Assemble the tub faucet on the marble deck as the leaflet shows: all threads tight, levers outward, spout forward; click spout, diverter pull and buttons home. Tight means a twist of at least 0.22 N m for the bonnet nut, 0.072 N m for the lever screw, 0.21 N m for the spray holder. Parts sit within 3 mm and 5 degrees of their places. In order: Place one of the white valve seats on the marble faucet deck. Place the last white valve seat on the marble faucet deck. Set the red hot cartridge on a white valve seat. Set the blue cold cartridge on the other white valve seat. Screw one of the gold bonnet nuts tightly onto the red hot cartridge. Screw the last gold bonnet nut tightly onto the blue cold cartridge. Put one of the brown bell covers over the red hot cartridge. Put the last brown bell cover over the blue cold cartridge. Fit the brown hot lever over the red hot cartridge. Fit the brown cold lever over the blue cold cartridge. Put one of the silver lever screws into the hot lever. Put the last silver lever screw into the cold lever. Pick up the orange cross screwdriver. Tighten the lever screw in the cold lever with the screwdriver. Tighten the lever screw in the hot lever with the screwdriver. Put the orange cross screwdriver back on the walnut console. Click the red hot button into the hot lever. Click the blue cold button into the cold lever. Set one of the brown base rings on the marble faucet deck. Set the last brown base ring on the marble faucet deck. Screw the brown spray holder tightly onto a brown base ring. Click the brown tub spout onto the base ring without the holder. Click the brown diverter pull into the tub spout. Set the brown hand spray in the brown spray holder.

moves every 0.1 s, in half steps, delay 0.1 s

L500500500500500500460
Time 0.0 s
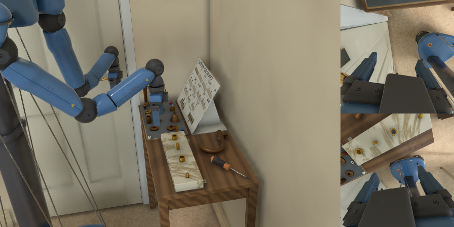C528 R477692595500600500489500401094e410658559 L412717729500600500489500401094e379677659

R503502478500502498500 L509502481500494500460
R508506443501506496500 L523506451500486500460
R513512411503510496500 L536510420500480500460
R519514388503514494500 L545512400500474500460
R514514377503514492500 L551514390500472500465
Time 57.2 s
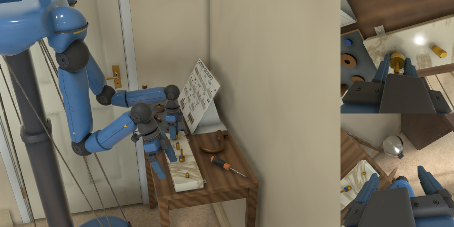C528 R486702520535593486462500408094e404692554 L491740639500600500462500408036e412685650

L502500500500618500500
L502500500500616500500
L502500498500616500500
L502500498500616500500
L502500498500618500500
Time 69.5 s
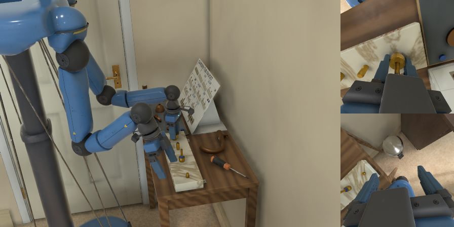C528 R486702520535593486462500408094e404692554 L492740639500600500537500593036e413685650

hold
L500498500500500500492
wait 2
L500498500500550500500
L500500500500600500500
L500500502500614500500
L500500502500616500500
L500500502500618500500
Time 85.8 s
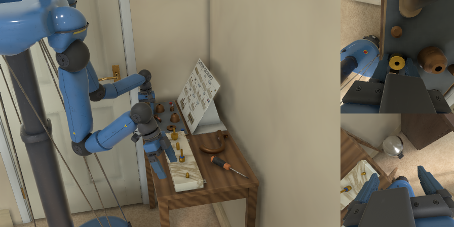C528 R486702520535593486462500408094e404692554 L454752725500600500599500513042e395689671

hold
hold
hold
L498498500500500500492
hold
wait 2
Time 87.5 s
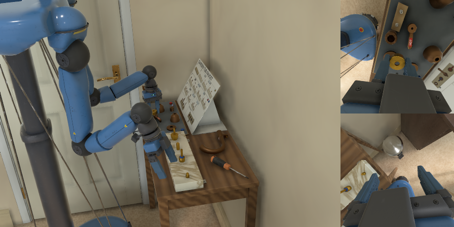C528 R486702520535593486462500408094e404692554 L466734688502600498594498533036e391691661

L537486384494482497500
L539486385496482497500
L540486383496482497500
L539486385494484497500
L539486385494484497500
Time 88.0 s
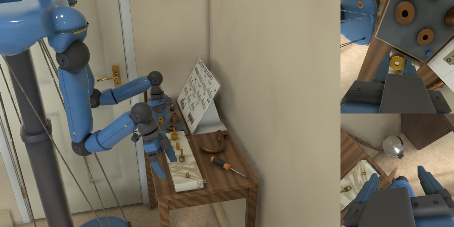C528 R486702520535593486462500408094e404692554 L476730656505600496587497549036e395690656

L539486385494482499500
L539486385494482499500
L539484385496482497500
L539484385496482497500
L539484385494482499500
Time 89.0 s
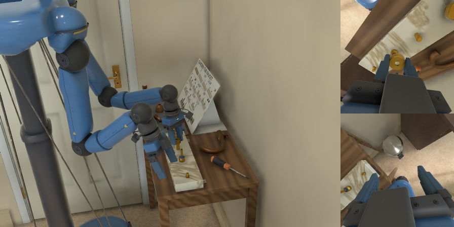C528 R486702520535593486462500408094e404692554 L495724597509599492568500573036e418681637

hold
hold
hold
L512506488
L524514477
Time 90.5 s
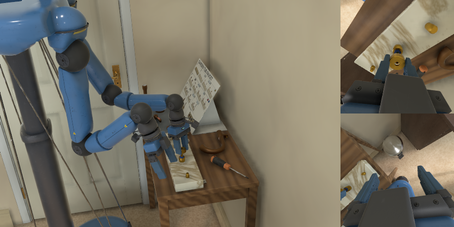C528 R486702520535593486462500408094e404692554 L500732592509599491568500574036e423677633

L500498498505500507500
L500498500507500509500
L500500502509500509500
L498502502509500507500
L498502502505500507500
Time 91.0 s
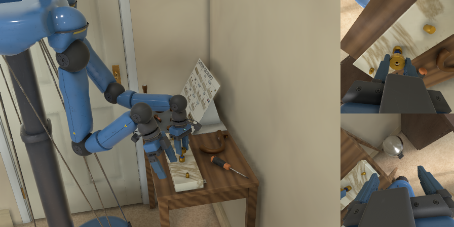C528 R486702520535593486462500408094e404692554 L500732592502600498567500574036e427674630

L498500502503500505500
hold
hold
hold
L500514500
L500530500
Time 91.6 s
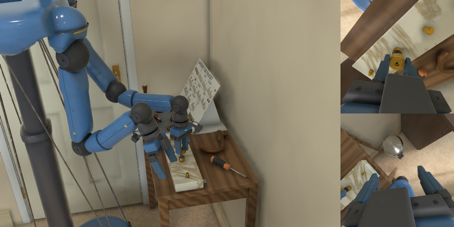C528 R486702520535593486462500408094e404692554 L499732592500600500567500574036e429672629

L500534500
L500528500
L498516500
hold
hold
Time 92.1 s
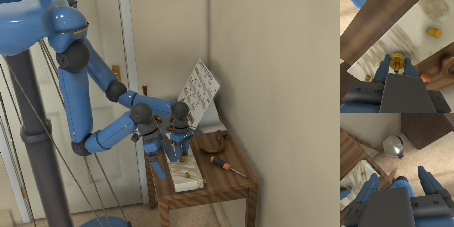C528 R486702520535593486462500408094e404692554 L500739592500600500567500574036e429671628

hold
L498502502500550502500
L498502502500600500500
L500502502500616500500
L500502502502616500500
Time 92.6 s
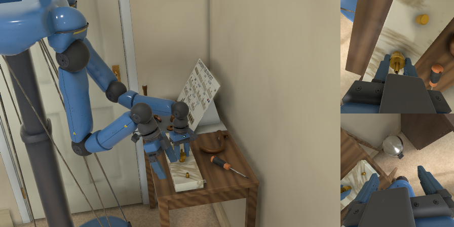C528 R486702520535593486462500408094e404692554 L499739592500600500594500535036e429672629

L500502502502616500500
L500502500500616500500
L498502500500616500500
L498502502500616498500
L498502502500618500500
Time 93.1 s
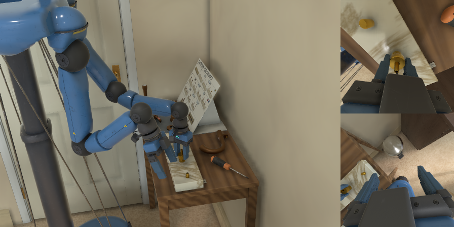C528 R486702520535593486462500408094e404692554 L499739592500600500573500432036e429671628

L498502502500618500500
L497502504500616500500
L499502504500616500500
L501502504500616500500
L501500504500616500500
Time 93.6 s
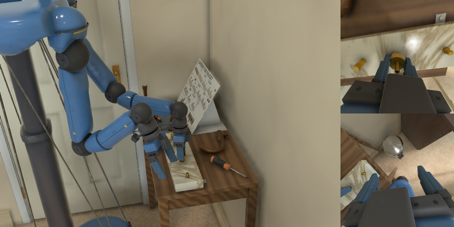C528 R486702520535593486462500408094e404692554 L499739592500600500471500404036e428672629

L504498503500616498500
L506498503500616498500
L506498501500616498500
L506498499500616498500
L505498497500616498500
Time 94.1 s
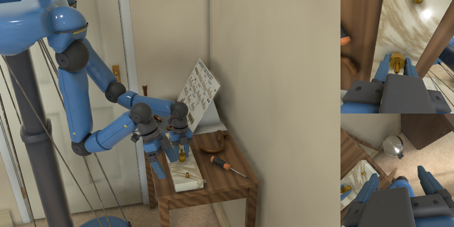C528 R486702520535593486462500408094e404692554 L499740592500600500401500483036e428672629

L503498496500616498500
L501498496500614500500
L500498498500616500500
L500498498498616500500
L500498500500616500500
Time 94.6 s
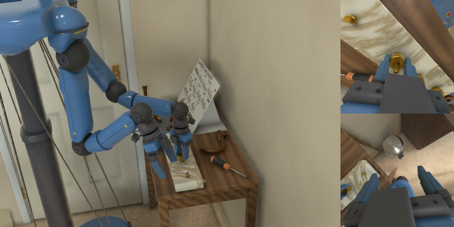C528 R486702520535593486462500408094e404692554 L499740592500600500441500580036e429672629

L500498500500616500500
L500498498500608500500
L500498500500568500500
hold
L500498500500504500500
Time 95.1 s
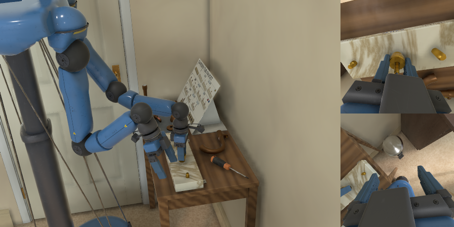C528 R486702520535593486462500408094e404692554 L499740592500600500521500598036e429672629

hold
hold
L500498500500500500510
L500498500500500500508
hold
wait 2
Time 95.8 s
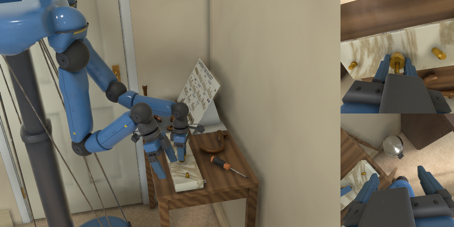C528 R486702520535593486462500408094e404692554 L499740592500600500522500598038e429671628

hold
L500500500500492500500
L500500500500450500500
L498500502500406500500
L498500502500388500500
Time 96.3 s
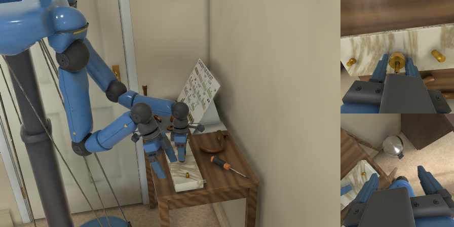C528 R486702520535593486462500408094e404692554 L499739592500600500505500600044e429671628

L498500500500384500500
L498500500500384500500
L498500500500384500500
L500500500500382500500
L500500500500384500500
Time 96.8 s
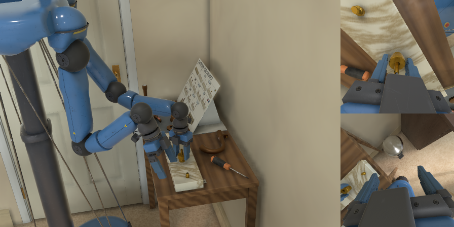C528 R486702520535593486462500408094e404692554 L499739592500600500414500551044e428672629

L500500500500384500500
L500500500500384500500
L500498500500384500500
L500498500500384500500
L498500500500384500500
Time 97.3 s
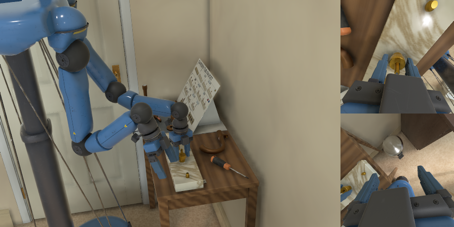C528 R486702520535593486462500408094e404692554 L499740592500600500417500445044e428672629

L498500500500384500500
L500500500500384500500
L500498500500384500500
L500498500500384500500
L500500500500382500500
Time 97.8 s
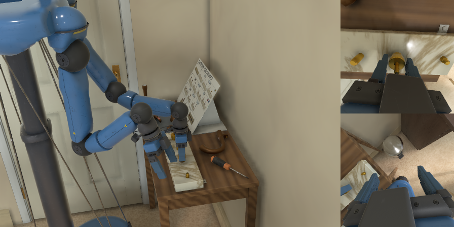C528 R486702520535593486462500408094e404692554 L499739592500600501512501401044e428672629

L500500500500384500500
L500500500500384500500
L500500500500384500500
L500498500500384498500
L500498500500384498500
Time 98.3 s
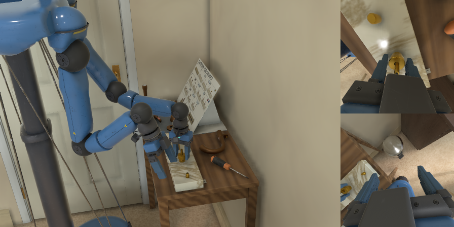C528 R486702520535593486462500408094e404692554 L499740592499600501595501467044e429671628

L500500500500384500500
L500500502500382500500
L500498500500392500486
L500500500500434500500
L500500500500476500500
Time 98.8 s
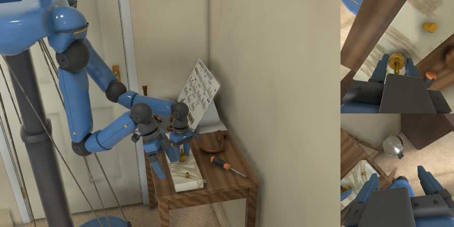C528 R486702520535593486462500408094e404692554 L499739592499600500573500569044e429671628

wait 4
L500498500500500500492
hold
hold
L500498500500550500500
L500500500500600500500
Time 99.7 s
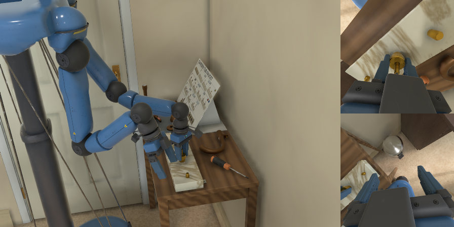C528 R486702520535593486462500408094e404692554 L499740592499600500565500576036e429671628

L500500500500616500500
L500500502500616500500
L502500502500616500500
L502500502500618500500
L502500502500618500500
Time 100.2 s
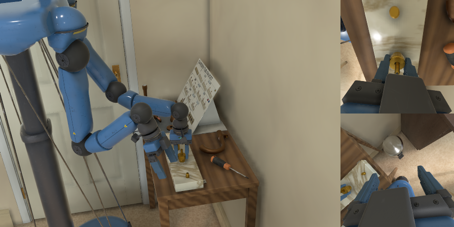C528 R486702520535593486462500408094e404692554 L499740592500600501598500482036e429672628

L502500500500616500500
L502500500500616500500
L502500500500618500500
L502500500500616500500
L502500500500616500500
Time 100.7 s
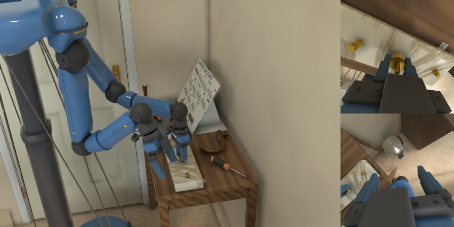C528 R486702520535593486462500408094e404692554 L499740592501600501527500404036e428672629

L502500500500616500500
L502500500500616500500
L502500500500618500500
L502500500500618500500
L502500500500616500500
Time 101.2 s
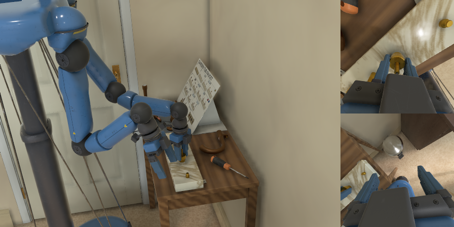C528 R486702520535593486462500408094e404692554 L499740592501600500425500433036e428672629

L502500498500616500500
L502500498500618500500
L502500498500618498500
L502500498500616498500
L500500498500618500500
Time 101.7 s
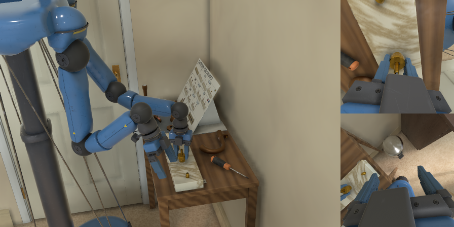C528 R486702520535593486462500408094e404692554 L499740592500600499407500538036e429672629

L500500500500618500500
L500500500500616500500
L500500500500616500500
L500500500500608500500
L500500500500568500500
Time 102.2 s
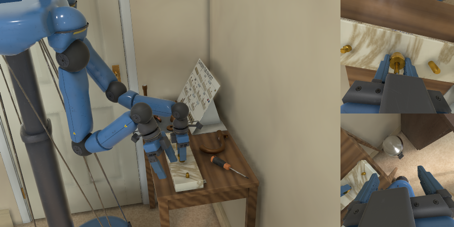C528 R486702520535593486462500408094e404692554 L499740592499600500493500600036e429672629

hold
L500498500500504500500
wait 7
L500498502500500500510
L500498502500500500508
hold
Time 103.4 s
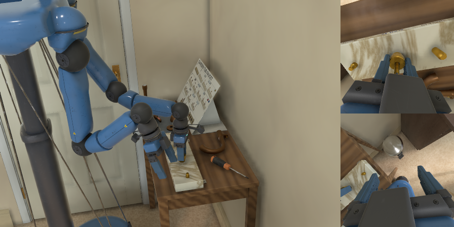C528 R486702520535593486462500408094e404692554 L499740592499600500523500597036e429672629

hold
hold
hold
L498500500500474500500
L500500498500426500500
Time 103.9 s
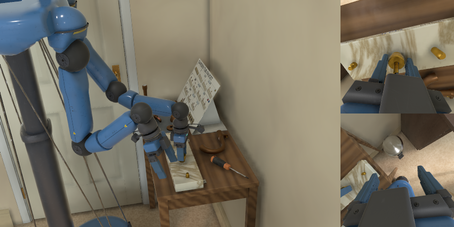C528 R486702520535593486462500408094e404692554 L499740592499600500521500598044e429672629

L500498500500394500500
L500498500500384500500
L498500500500382500500
L498500500500384500500
L500500500500384500500
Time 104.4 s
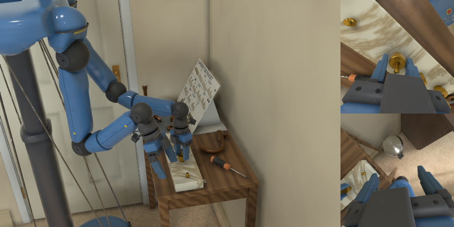C528 R486702520535593486462500408094e404692554 L499740592500600499428500569044e429672629

L500500500500382500500
L500500500500384500500
L498500500500384500500
L498500500500382500500
L500500500500384500500
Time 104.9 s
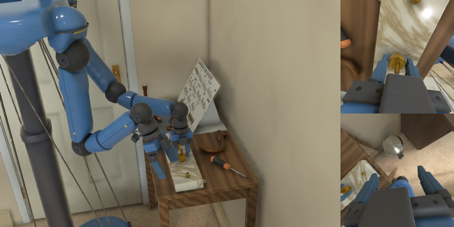C528 R486702520535593486462500408094e404692554 L499740592501600500406500466044e428672629

L500498500500384500500
L500498500500382500500
L500500500500384500500
L500500500500384500500
L500500500500384500500
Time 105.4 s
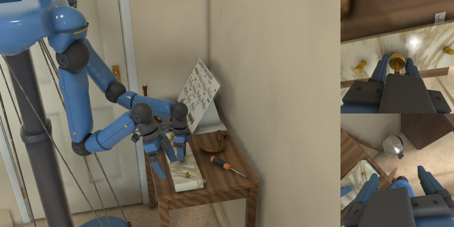C528 R486702520535593486462500408094e404692554 L499740592501600500489501401044e428672629

L500500500500382500500
L500498500500382500500
L500498502500384500500
L500500502500384500500
L500500500500384500500
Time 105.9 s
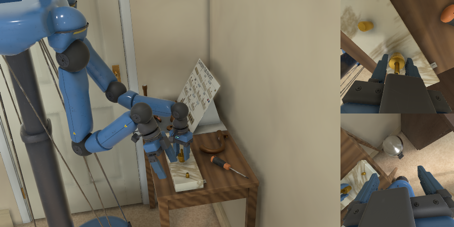C528 R486702520535593486462500408094e404692554 L499740592500600501585501447044e429672628

L500498500500384498500
L500498500500384498500
L500500500498384500500
L500500500498382500500
L500500500500408500486
